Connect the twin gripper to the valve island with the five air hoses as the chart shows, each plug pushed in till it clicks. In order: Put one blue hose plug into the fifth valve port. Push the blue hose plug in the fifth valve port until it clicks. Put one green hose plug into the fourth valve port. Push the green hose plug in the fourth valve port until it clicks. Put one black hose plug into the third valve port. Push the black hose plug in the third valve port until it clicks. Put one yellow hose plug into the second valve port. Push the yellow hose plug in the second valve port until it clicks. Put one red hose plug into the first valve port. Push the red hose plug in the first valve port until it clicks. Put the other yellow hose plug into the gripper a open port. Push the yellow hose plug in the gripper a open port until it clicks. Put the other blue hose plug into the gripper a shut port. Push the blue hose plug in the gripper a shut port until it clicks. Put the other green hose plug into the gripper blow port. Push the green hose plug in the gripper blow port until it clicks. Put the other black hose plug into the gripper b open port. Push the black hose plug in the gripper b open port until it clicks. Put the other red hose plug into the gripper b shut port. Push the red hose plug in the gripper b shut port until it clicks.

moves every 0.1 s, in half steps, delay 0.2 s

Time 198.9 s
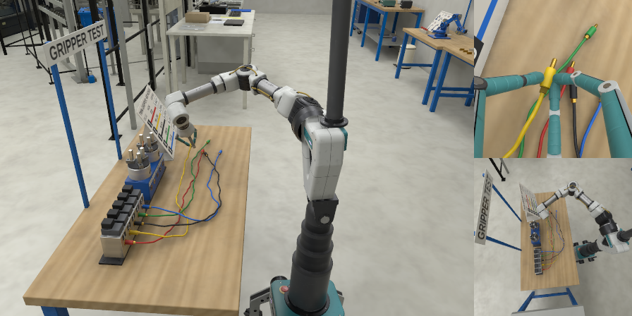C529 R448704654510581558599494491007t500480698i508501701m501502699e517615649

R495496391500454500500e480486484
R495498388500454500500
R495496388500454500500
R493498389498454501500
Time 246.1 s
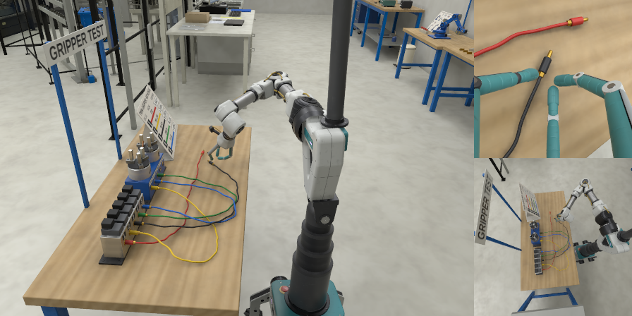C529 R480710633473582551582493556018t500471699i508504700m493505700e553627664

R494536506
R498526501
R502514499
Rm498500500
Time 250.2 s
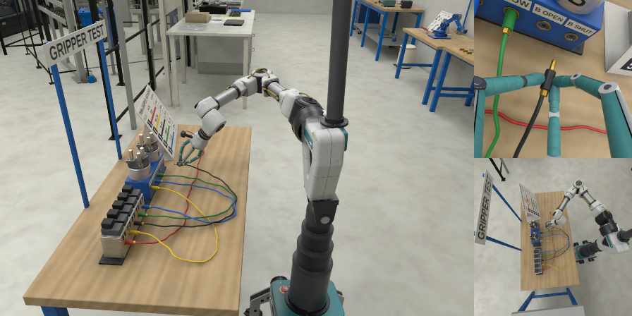C529 R439704607445581523529493595005t500482697i505502700m498503699e532622658

R474514498
hold
hold
hold
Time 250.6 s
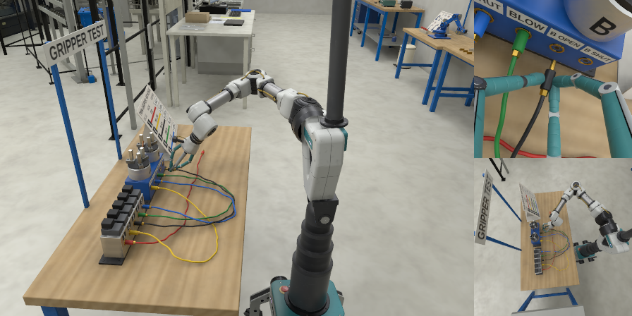C529 R430708604444581518522494597005t500482697i505502700m498503699e527623655

hold
R492496498500498500500
R482494498
R477494498502496499500
R477496498
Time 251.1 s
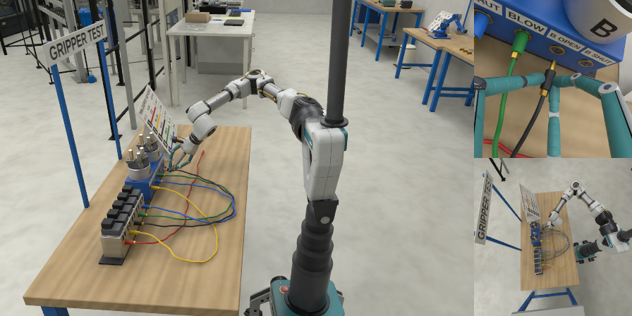C529 R430708604443580518522494597005t500482697i505502700m498503699e526623655

R480496499
R483496499500500500500
R483496499e488494493
R483496499
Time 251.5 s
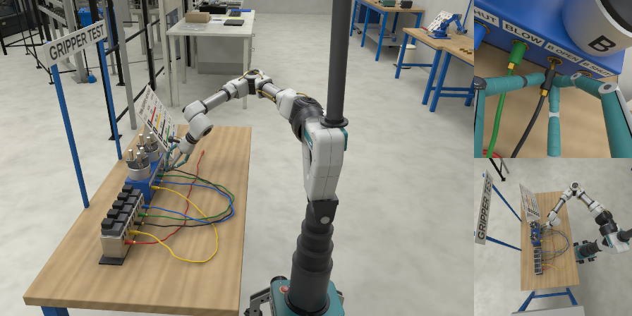C529 R425708604444581517520493598005t500482697i505502700m498503699e524622654

Rt500532487i455475470m543473470
Rt500536485i451472465m548471465
Rt500540481i447470459m552469459
hold
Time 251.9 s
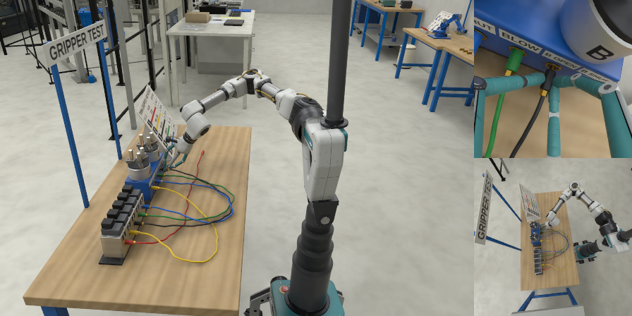C529 R423708604444581517520494598005t500482697i504502699m498503699e522621653

Rt500540482
hold
Rt500489500i504502500m494501500
Rt500484499
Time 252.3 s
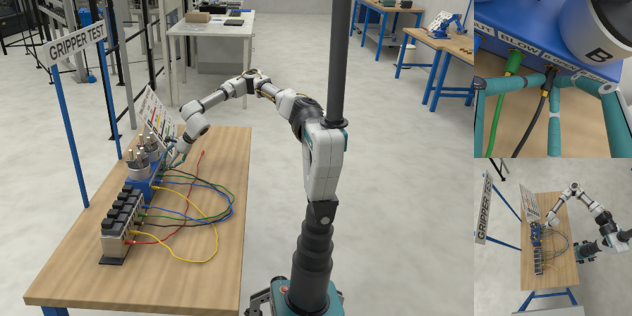C529 R423708604444581517520494598004t500483696i504502699m498504699e522621653

Rt500484499
Rt500492501m498501501
Rt500504501
Rt500508501
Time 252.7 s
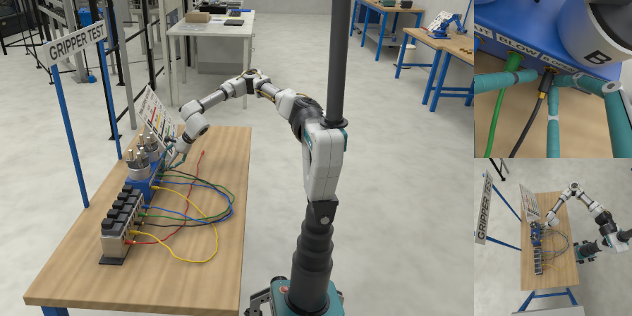C529 R422708605444581517520494598020t500468696i507504699m493504699e522621653

Rt500506501
Rt500501502
Rt500499502
hold
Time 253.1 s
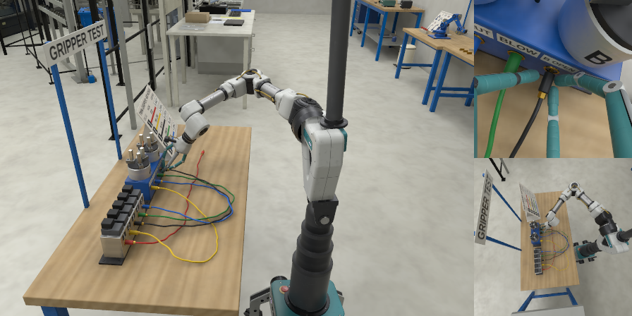C529 R422708604444581517520494598017t500473697i508504699m492505700e522621653

Rt500499501
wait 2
R511498498501500504500t500505500i499500500m501499500
R519500497502498511500
R529500497503498515500t500505500
R534500497505496518500t500505500
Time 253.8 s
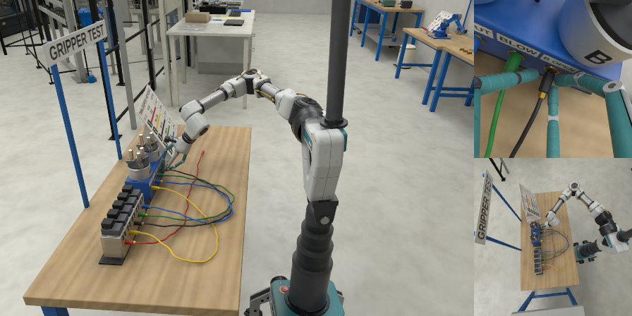C529 R422708604443581517520494598017t500473700i508504699m492505700e522621653

R531500496505496518500t500505500
R528502496505498518500t500501500
R523502494504498517500t500504498i494496498m507496497
R516502494504498517500t500510497i487492495m513493494
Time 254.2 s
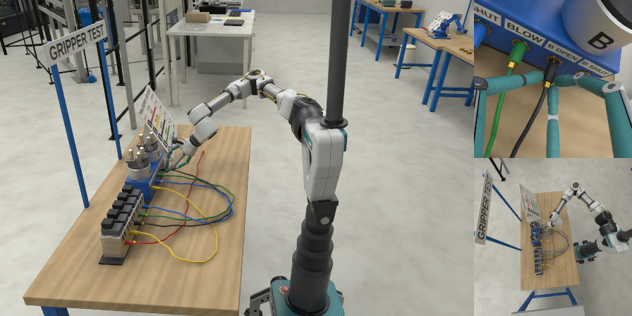C529 R427708604435574518519493598012t500479700i507504699m493504700e527623656

R513502494504496517500t500513496i483490492m516491492
R510502493503498515500t500498501i502503501m497503501
Rt500499501i498501500m502500500
Rt500505499i491497497m509496497
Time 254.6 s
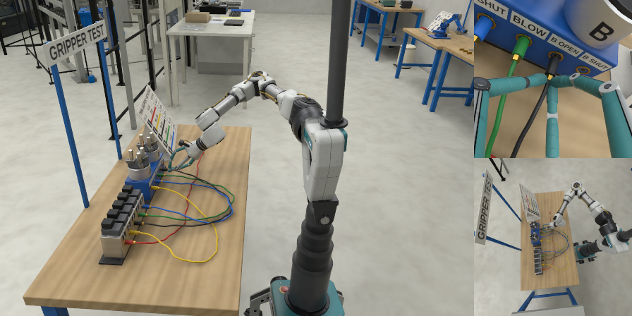C529 R429708604428567518518493598002t500485698i503500698m496501698e530625657

R503498498501500502500t500511496i484492493m516491493
R502498499t500512496i483492492m517491492
R494496499
R486494500
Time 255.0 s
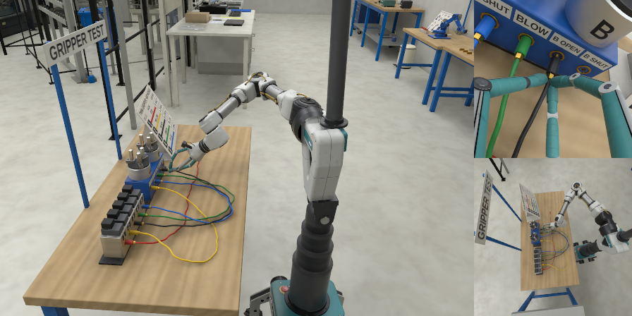C529 R429709603425564518518493598002t500485698i503500698m496501698e531626657

R477494501
R471492503
R465492502
R461492502i484492493
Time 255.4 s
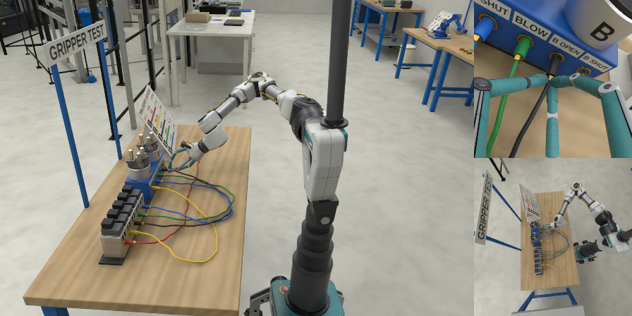C529 R428709603426564518518493598002t500486698i503500698m496501698e530626657

R458492502
R456492506e482490491
R461492507t500508498e486490493
R463492506e489496495
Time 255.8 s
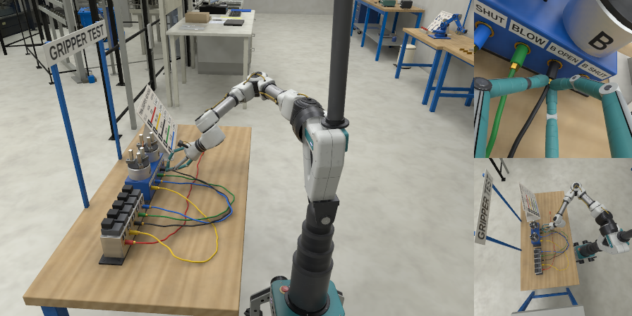C529 R426708603426565518518493598001t500488697i500501696m493502699e528626656

R472494504e497502499
R482496505e500502500
R492498503
R503500501
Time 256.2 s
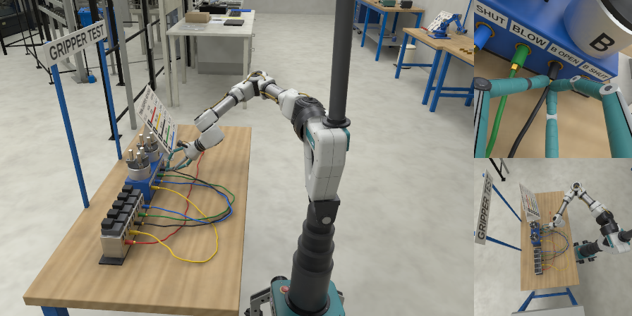C529 R425708603426565517517493598001t500488696i499502696m493502699e528625656

R512502499
R518502498
R518502498
Ri488492495
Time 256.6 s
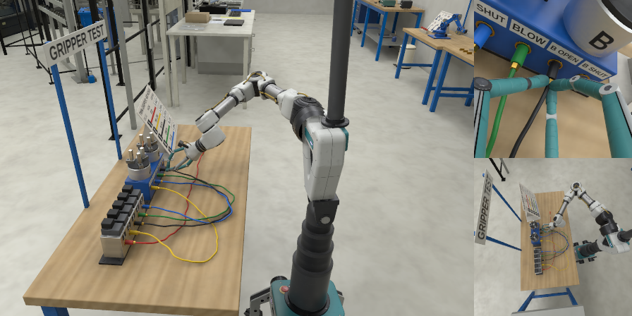C529 R426708603425564518518493598001t500487697i500501696m493501700e529625657

hold
hold
Rt500492502i508504503m500504500
hold
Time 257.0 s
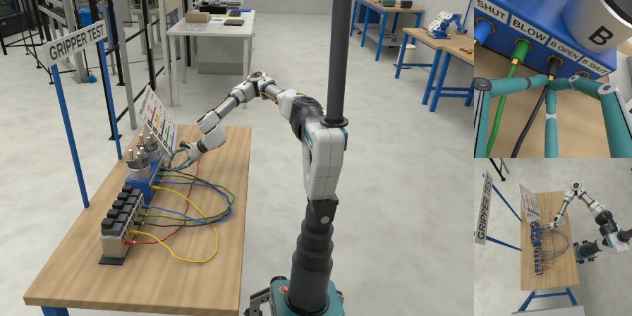C529 R427708604425564518518493598001t500487697i500500697m493501700e529626657

Rt500492501
Rt500494501m499501500
Rt500494500
Rt500494500
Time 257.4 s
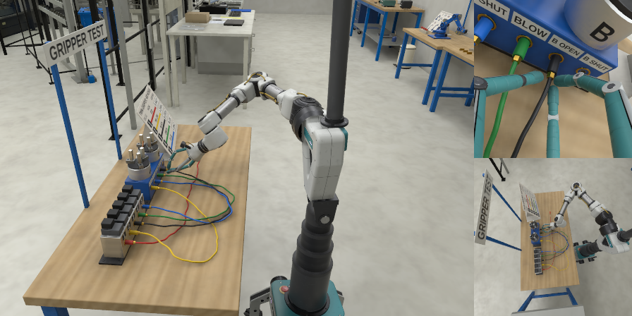C529 R428709604425564518518493598013t500478699i507504700m493504700e530626657

hold
hold
hold
R505484497
R512470497
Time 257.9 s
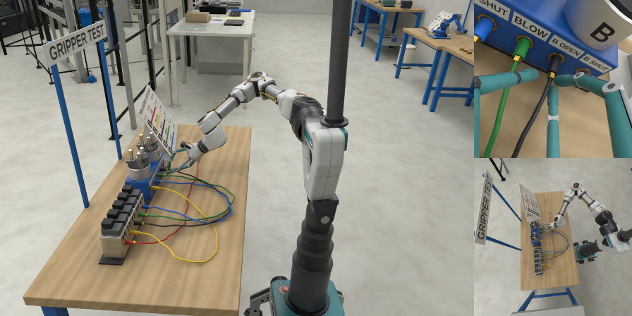C529 R428709604425564518518493598018t500471699i507504700m493505700e530626657

R526452495500508500500
R536442496499516498500
R543444503496528498500
R544452512495536496500
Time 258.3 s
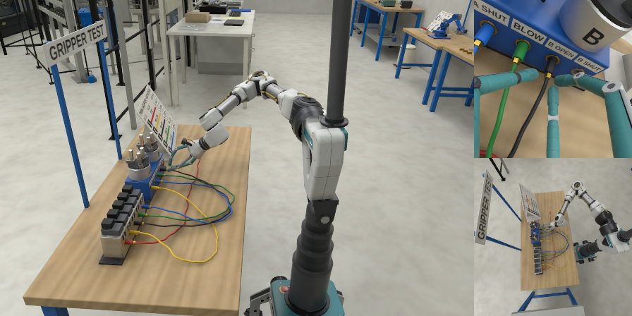C529 R430704603426564520520493598018t500471699i507504700m493505700e531625658

R535466517495544496500
R525480519494546494500e461488481
R517488522494548494500e457488478
R515492526494548494500e460488479
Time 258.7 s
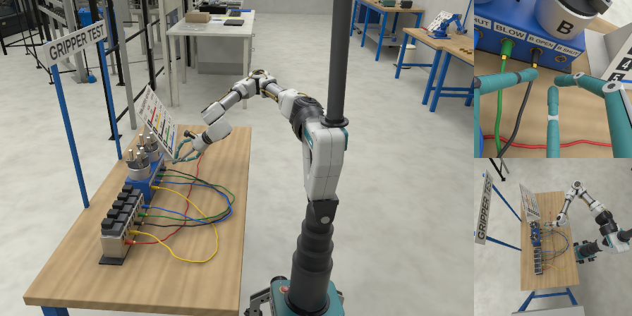C529 R437697606433566532540496592018t500471699i507504700m492505700e530623657

R516492531494548494500
R514492532495548496500
R514490532495548496500
R514490532495548496500
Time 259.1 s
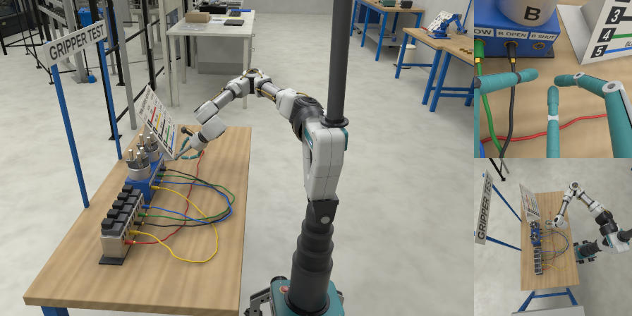C529 R441696612446570547564498577018t500471699i507504700m492505700e523621653

R515492533494548494500
R515492533494548494500
R513492534494548494500
R513492534494548494500
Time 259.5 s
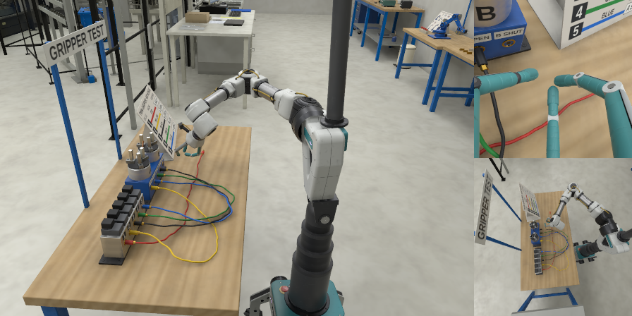C529 R444695619463573557582498557018t500471699i507504700m492505700e518621651

R513492534494548494500
R513492534495548496500
R513494534493548497500
R515496533495546496500e491498494
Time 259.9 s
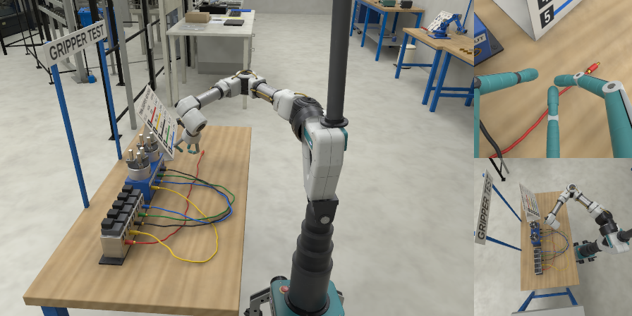C529 R447695626484577562596497528018t500471699i507504700m492505700e514621648

R518504538495544496500
R524512544495542496500
R535524556495538496500
R542534563495534496500
